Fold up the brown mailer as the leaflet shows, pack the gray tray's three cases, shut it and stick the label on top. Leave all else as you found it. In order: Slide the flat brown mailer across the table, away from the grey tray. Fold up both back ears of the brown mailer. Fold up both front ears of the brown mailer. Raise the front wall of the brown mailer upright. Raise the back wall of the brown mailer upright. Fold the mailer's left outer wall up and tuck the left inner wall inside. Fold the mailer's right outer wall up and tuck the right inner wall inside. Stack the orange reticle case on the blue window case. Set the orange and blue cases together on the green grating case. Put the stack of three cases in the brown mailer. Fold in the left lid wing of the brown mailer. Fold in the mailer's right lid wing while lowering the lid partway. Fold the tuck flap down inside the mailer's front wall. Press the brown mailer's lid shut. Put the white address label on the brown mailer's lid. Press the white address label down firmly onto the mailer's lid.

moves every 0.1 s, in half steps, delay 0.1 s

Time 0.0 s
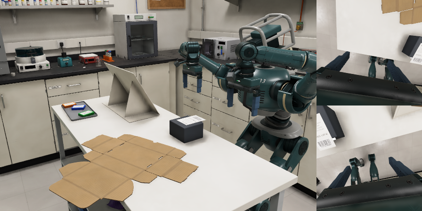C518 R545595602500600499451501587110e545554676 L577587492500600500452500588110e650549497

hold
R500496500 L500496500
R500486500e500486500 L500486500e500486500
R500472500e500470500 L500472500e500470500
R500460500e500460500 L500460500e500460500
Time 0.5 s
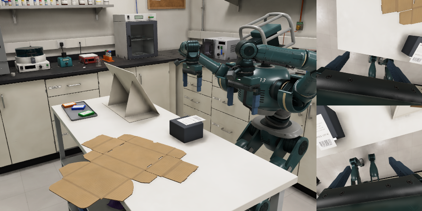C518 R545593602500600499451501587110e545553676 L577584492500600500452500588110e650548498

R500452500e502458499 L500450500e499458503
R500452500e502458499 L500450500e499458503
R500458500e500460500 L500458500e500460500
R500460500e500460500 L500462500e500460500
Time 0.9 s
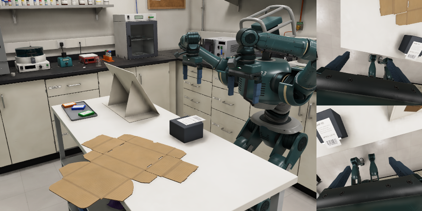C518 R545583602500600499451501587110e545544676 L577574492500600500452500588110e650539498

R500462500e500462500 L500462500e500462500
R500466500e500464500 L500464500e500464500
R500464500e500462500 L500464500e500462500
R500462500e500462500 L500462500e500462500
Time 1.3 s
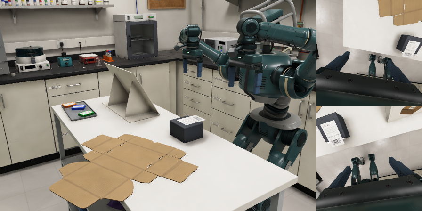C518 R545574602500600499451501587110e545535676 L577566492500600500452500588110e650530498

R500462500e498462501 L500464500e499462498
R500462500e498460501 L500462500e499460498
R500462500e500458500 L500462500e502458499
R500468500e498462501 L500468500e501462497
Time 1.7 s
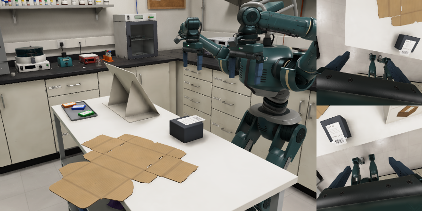C518 R545565602500600499451501587110e545526676 L577557492500600500452500588110e650521498

R500480500e498474501 L500482500e501474497
L500494500
hold
R500500500
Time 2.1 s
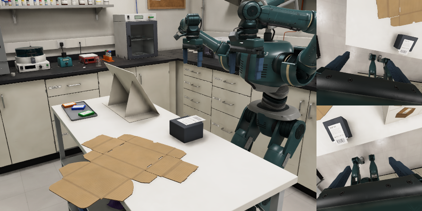C518 R545562602500600499451500587110e545521676 L577554492500600500452500588110e650516497

hold
hold
B501501500
B505505502
B511510504
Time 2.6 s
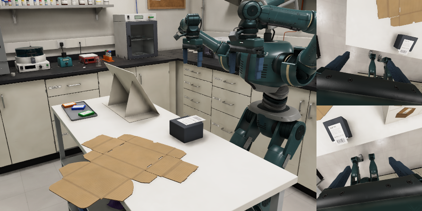C518 R545562601500600499451501587110e545521676 L577554492500600500452500588110e650516497

B517517507
B523523509
B528527511
B532530512
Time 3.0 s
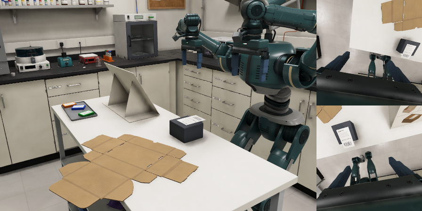C518 R542562588500600499449501586110e541521664 L576554479500600500450500586110e650516488

B535533513
B536535513
B535535513
B534534513
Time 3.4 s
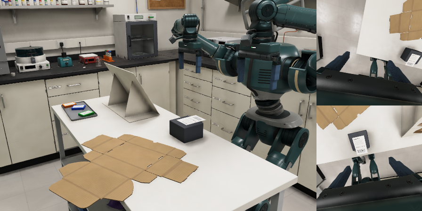C518 R537562563500600499446500584110e533521640 L576554455500600500446500584110e649516468

B532531513
B529528511
B524524509
B519519507
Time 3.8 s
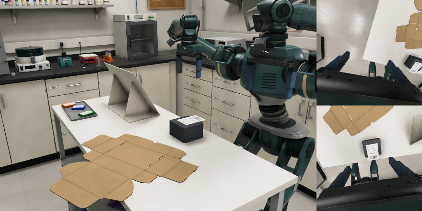C518 R533562540500600500443500582110e527521616 L576554434500600500443500582110e649516449

B513513506
B507506503
hold
hold
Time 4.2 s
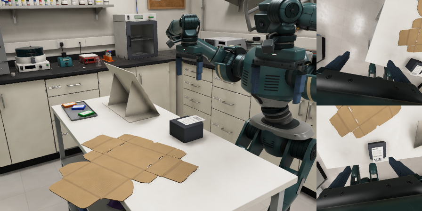C518 R532562532500600500441500581110e524521606 L577554427500600500442500581110e649516441

hold
hold
hold
hold
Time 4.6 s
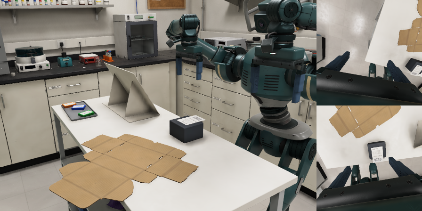C518 R532562532500600499441500581110e524521606 L577554427500600500442500582110e649516441

hold
R461524498498502505491 L469524520500458506492
R419548496495506508481 L440548540502418512484
R402558496495508508500 L426558547503404514500e470506501
R404556496495506510481 L428554546502402516488
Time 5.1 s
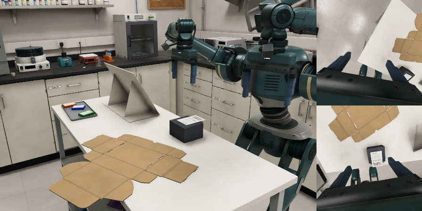C518 R524567532497600498443500582101e523524607 L570559432496600500420497560099e647516441

R408556494494506513500 L432554545502400516500e462506506
R408556494493506511491e490526502 L432554545504402516491e455504511
R406558495493506511500e489524498 L429554544504402516500e446494522
R411560495493506511492e487528494 L431554543504402516492e440492529
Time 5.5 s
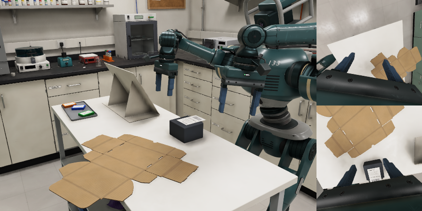C518 R503580530489599494448500585074e519531608 L555571442486599494402486490078e638517443

R412560495495506510500 L428560546504402518500e431500532
R412560495495506510493 L424568548508404521492e427516528
R412562495493506511500 L419576552511406524500e423534523
R412566495493506511494 L416582555512408527493e419542528
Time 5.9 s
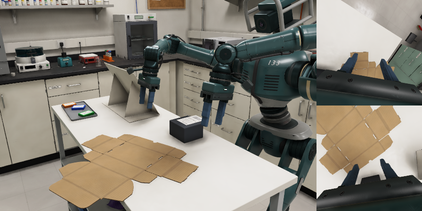C518 R483593529482598491452499588059e517538606 L538585452481597486436477427062e622517449

R414566494493506511500 L414584556514414531500
R416566493495506510494 L415584553516420532493e423550540
R416566493495506510500 L414586554516422532500e422566542
R416566493493506511494 L415586551514424531494e424574552
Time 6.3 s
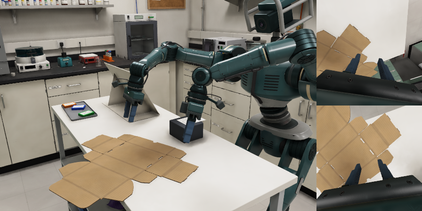C518 R464608528474596488456500590047e514546600 L520603465471594481500480402048e604527457

R414568494493506511500 L414586554515422533500e424584565
R423562495495506510500 L420576549514428531500e438594562
R455536494 L453546528510456520500e464562539
R485510495 L486516508e488522513
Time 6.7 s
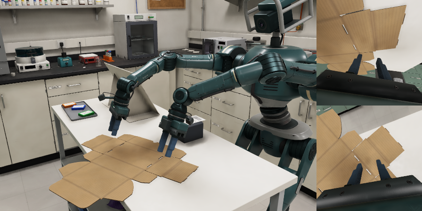C518 R446622527467593486460500592041e513556590 L501622476464589472556497417042e588546470

Le498502501
L501498497
R499504498 L499504498
R499524496 L501528502e497532493
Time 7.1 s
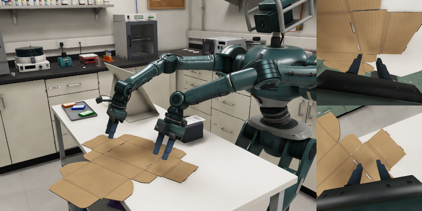C518 R444624527466593486461500592041e513558589 L499624477463588471561500421042e587548472

R500546494 L500552504
R500548496500502500500 L498550501
R499534498 L498534501
R501524502 L501524502
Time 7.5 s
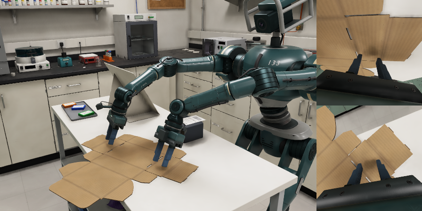C518 R444632526466593486461500592041e513562586 L499633478463588471561500421042e586556471

R500518500 L501520502
R500512500 L500512500
hold
hold
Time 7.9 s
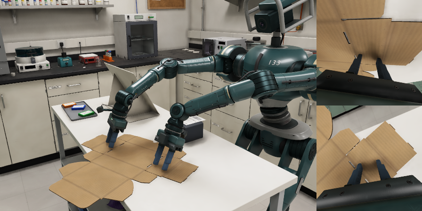C518 R444634526465593485462500592041e513564586 L499635478462588471561501421042e586558472

R513510495 L512510493
R525508488 L525510488
R539510483 L540510481
R545510479 L545510479
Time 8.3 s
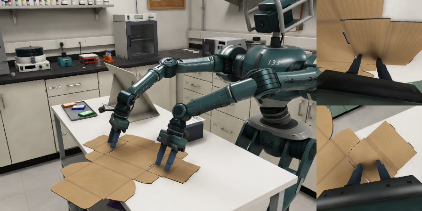C518 R447634524465592485462500592041e513563587 L502635477462588471561501421042e587556469

R551510476 L550510475
R556510472 L558512472
R560510473501498497500 L563512470e537494445
R564510472 L565512469e541498444
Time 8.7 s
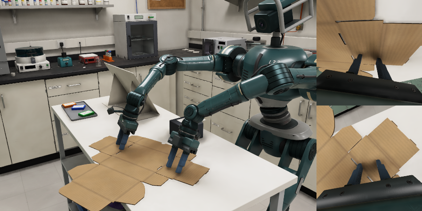C518 R457634519465592485462500592041e513560588 L513635472461588471561501421042e592550461

R564508472 L565512469
R566508471 L567512468
R565508469 L567512468e547504450
R563508470 L567512468e551514449
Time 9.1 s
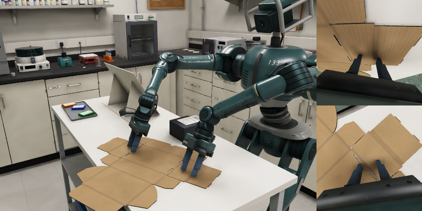C518 R471634513465592485461500592041e513557588 L526635466461588471561501421042e601547450

R560508471 L563512468e548504458
R558508474e504490477 L560512471
R553508476 L555512475
R549508477 L551512476e542510469
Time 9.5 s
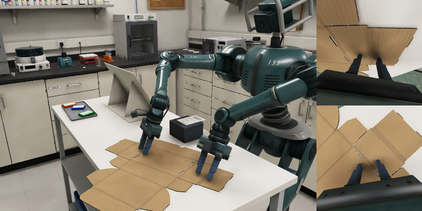C518 R483634507465592485461500592041e513555584 L538635460461587471561501421042e612548441

R540508483 L543514479e542520469
R531506486 L534512483e529516481
R518500491 L524506489
R504488494500498500500 L512494491502498495500
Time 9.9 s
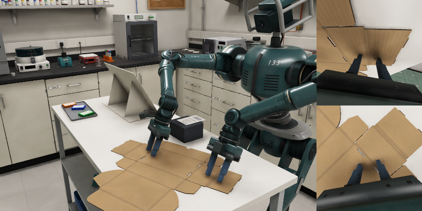C518 R491634504465593485461500592041e514553581 L546635457461587471561501421042e620549436

R487460483497488499500 L501470487503494497500
R469438469496474500500 L490448480504490500500
R453454456492462501500 L482456464510484498500
R442480443489452500500 L472474449514476497500
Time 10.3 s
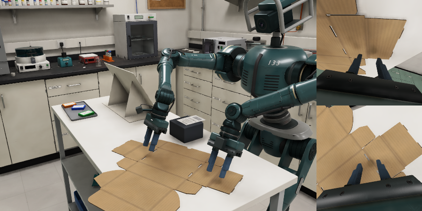C518 R487625499468592478449503586041e514551581 L545628453464589472565502424042e623546435

R436496439489446500500 L469488441515472499500
R441494441490448502500 L471494445513472500500
R465496464492470501500 L483496466508482499500
R489500487496490501500
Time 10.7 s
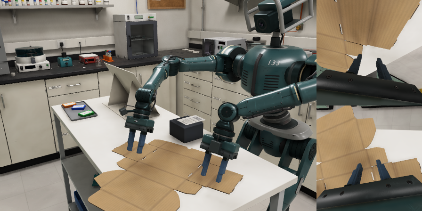C518 R474623487479590461422509562041e515558576 L539625441471592475579508439042e623547434

L500500500
hold
hold
hold
R463500520 L480490510
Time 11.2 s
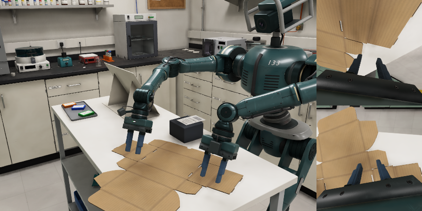C518 R474623486480589460421509560041e515560575 L539625441471592475580508440042e623548435

R431500539 L458484518e464492522
R447502531 L448498522e455498528
L452512520
L474512510
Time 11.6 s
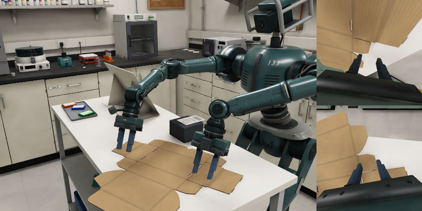C518 R464623492480589460421509560041e515562576 L531623444471592475579508440042e616547439

R502500499
L500500500
hold
R500502500 L500502500
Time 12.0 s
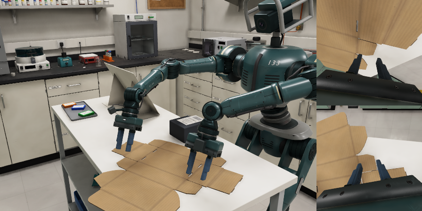C518 R464623491479589460421509560041e515562576 L528625445471592475580508440042e612549441

R498510501493500505500 L500512500
R500520500486500509500 L501524502
R501530502488500509500 L501532502
R503532501493500505500 L500532500
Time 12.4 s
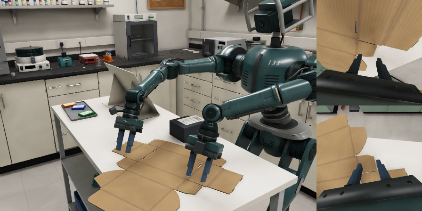C518 R464625491476586456420509560041e514563579 L528628445471592475580508440042e612550441

R502530499 L500532500
R500528500 L500530500
R500524500 L500524500
R500518500 L500518500
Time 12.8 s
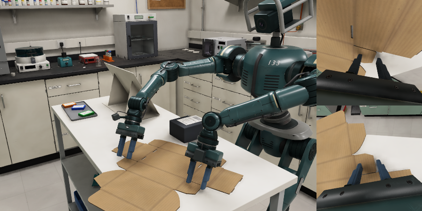C518 R464632492474585453420509560041e514567580 L528635446471592475579508440042e611554441

R500510500 L502512499
hold
hold
R504504494 L495508504
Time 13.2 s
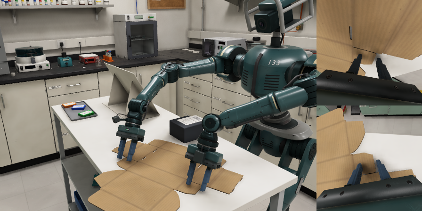C518 R464634492474584453420509560041e514568580 L528636446471592474580508440042e610555441

R507502489500500500500 L491502505
R508500488 L488500509
R507500491 L489500506
R505498496 L493498505
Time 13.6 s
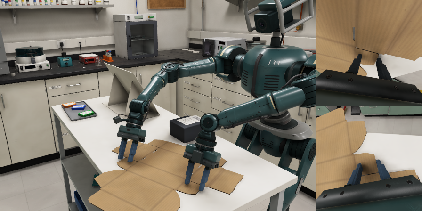C518 R465634490474584453420508560042e514568579 L527636446472593474580508440043e609555442

hold
R505498496 L495496504
R505496496
R505492496499500496500 L495490504501500504500
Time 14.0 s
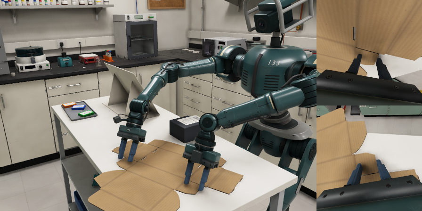C518 R465634490473584454421508560043e514567579 L526635446472593474580508440044e609555442

R505488496496500495500 L495484504504500505500
R508476493495498493500 L494474507505500509500
R510466492493498492500 L493466509506500511500
R515460488492500490500 L487460511508502510500
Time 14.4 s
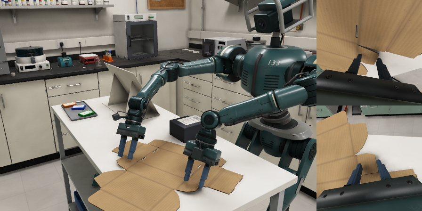C518 R465630490476584452421512560043e514566580 L526632447469592476580511441044e610554441

R518462485491500488500 L482458513511502511500
R522470479491498486500 L477468517509500514500
R524484474491498486500 L470480518509500514500
R530492467491500488500 L462488523509502512500
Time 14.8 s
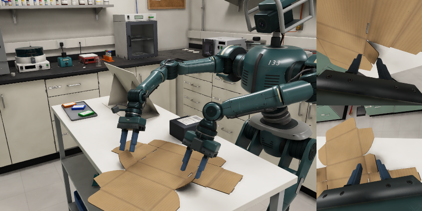C518 R468622488482583447422521559043e514564582 L523624449462590481579521442044e613551440

R537500462494498489500 L455496528508502510500
R544514464496498489500 L457510533507502508500e473508519
R544530470496498491500 L461528534508502505500e471514519
R541540474498498490500 L465540532
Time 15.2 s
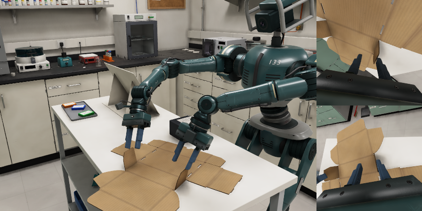C518 R475617482485581443423527558041e514563580 L516618454456588484577528442042e610550442

R535548478500498489500 L468548529507500502500
R528554483501498491500e503514484 L473556525506500500500
R522550483499500492500e503512484 L480560520506500498500
R526518479496500495500e503510490 L475520518505500507500
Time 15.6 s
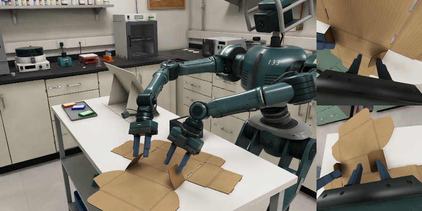C518 R482624477490581442424532557042e514565578 L509626460455588487576530443043e604554447

R527520486e503518492 L481520518504500505500
R517526487499500496500e504512488 L483524513
R509524490e504508488 L488524509
R506516498500500500500e502510499 L497516503
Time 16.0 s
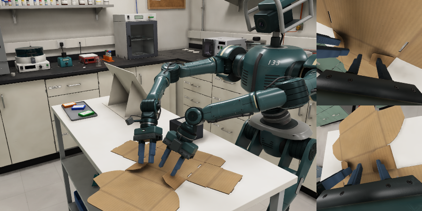C518 R486629474491580440425534557041e515567576 L505631463453587489576534444042e600558450

Re499502498 L498506501
hold
hold
hold
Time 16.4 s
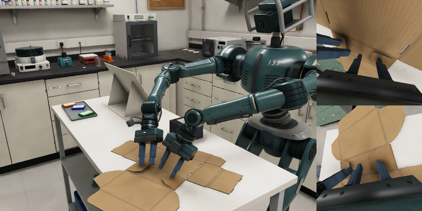C518 R487630474491580440425534557042e515567575 L505632463453587488576533444043e600560450

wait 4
R493488505 L505488496
R486472509 L512472491
R478458515501500504500 L520458484499500498500
R475454518505500507500 L523452483496500495500
